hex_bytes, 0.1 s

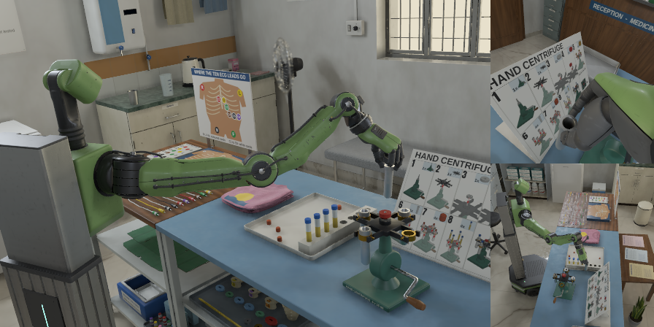R 355 517 1330, 15 95 27, 79 5 -61, 13, tips 15 27 124, 15 66 126, 7 44 66, -10 42 59. Base. Camera 791, -3 33 94, 100 10 0

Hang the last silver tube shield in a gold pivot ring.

7418C871F7B782E874FFF800800800800800800800800800800800800800800800
